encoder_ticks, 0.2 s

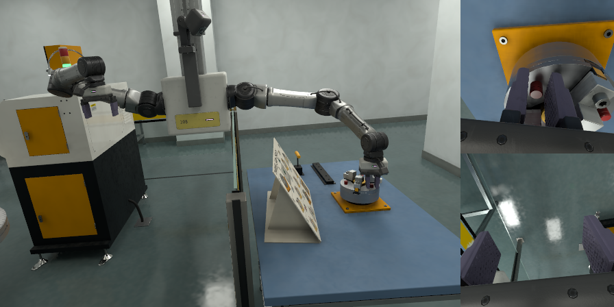R joints 145 66 -119 124 -61 98 -126, 364 -325 463, 0 0 -100, 0 -100 0, 94. L joints 43 82 -64 71 91 -69 -26, 395 699 102, 0 0 -100, -24 -97 0, 21. Torso joints 404. Base. Camera 1522 202 628, -95 -4 -30, -2 100 -9
3696,2804,697,3454,1356,3161,611,94,2541,2978,1318,2852,3081,1266,1749,21,404,0,0,2048

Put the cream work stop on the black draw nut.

3696,2804,697,3454,1356,3161,611,94,2546,2983,1322,2859,3081,1257,1748,28,405,0,0,2048
